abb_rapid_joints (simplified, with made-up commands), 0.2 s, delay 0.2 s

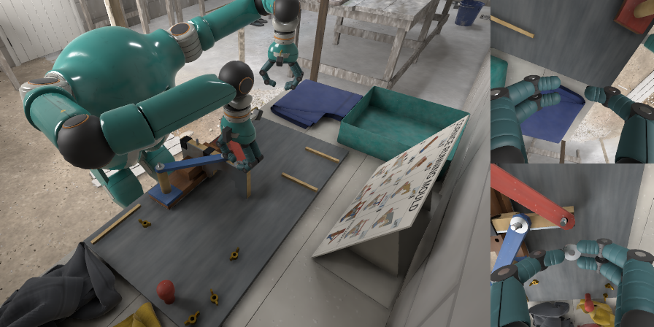R joints 122 44 -72 90 -79 96 -105, 512 -28 162, -1 -1 -100, 100 -3 -1, 14, tips 0 -18 129, 12 14 131, -12 13 131. L joints 114 96 -65 117 -69 98 -109, 428 305 204, 0 -1 -100, -94 -35 1, 28, tips 0 24 129, 12 -22 131, -12 -22 131. Torso joints 375. Base. Camera 871 -473 686, -45 59 -67, 81 59 -2
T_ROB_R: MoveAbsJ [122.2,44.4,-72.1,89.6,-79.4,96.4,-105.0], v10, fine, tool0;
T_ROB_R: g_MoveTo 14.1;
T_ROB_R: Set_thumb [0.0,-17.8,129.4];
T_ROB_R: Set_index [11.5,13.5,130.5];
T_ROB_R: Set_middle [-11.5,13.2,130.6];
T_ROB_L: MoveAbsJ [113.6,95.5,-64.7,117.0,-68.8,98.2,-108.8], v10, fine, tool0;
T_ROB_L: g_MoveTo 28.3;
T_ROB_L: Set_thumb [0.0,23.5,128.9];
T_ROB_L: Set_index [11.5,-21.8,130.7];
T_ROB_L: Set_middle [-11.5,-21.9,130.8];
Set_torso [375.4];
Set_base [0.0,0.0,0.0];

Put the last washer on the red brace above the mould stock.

T_ROB_R: MoveAbsJ [122.4,41.6,-72.1,89.6,-79.8,95.6,-104.4], v60, fine, tool0;
T_ROB_R: g_MoveTo 0.0;
T_ROB_R: Set_thumb [0.0,-14.8,127.9];
T_ROB_R: Set_index [11.5,10.6,129.3];
T_ROB_R: Set_middle [-11.5,10.2,129.4];
T_ROB_L: MoveAbsJ [113.3,95.6,-64.8,117.0,-68.9,97.9,-108.9], v10, fine, tool0;
T_ROB_L: g_MoveTo 28.8;
T_ROB_L: Set_thumb [0.0,23.4,128.9];
T_ROB_L: Set_index [11.5,-21.9,130.8];
T_ROB_L: Set_middle [-11.5,-22.2,130.9];
Set_torso [376.6];
